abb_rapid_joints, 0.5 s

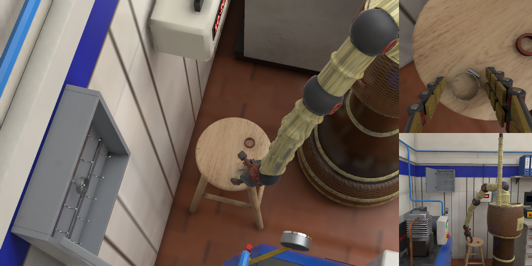R joints -7 94 39 28 -62 28 -40, 588 -48 476, 11 -41 -91, -97 -25 -1, 67. Torso joints 379. Camera 948 515 2594, -13 -34 -93, -86 50 -6
MoveAbsJ [-6.9,94.1,39.1,28.4,-61.7,28.1,-39.6], vmax, fine, tool0;
g_MoveTo 66.5;
Set_torso [378.5];

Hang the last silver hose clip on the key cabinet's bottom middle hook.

MoveAbsJ [-6.9,94.2,39.0,28.3,-61.7,28.1,-39.6], vmax, fine, tool0;
g_MoveTo 39.5;
